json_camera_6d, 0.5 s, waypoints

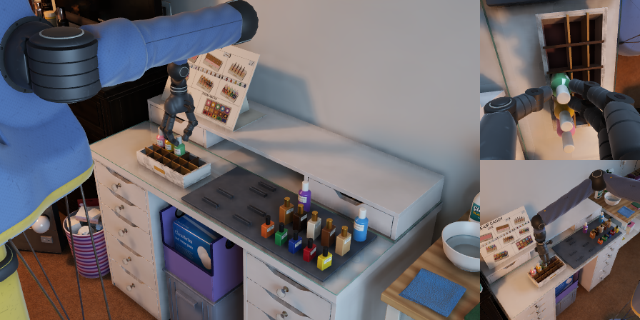R -219 -81 2117, -3 88 48, -80 26 -54, 24, tips 0 -24 177, 15 23 178, -15 23 178. Base. Camera 1136, -1 -86 -51
{"arm": {"position": [-0.219, -0.081, 2.117], "rotation": [0.599, 0.400, -0.694, -0.800, 0.264, -0.539], "gripper": 0.024, "thumb": [0.000, -0.024, 0.177], "index": [0.015, 0.023, 0.178], "middle": [-0.015, 0.023, 0.178]}, "base": [0.000, 0.000, 0.000]}

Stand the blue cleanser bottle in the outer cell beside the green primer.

{"arm": {"position": [-0.217, -0.104, 2.102], "rotation": [0.599, 0.400, -0.694, -0.800, 0.264, -0.538], "gripper": 0.024, "thumb": [0.000, -0.025, 0.177], "index": [0.015, 0.023, 0.178], "middle": [-0.015, 0.023, 0.178]}, "base": [0.000, 0.000, 0.000]}
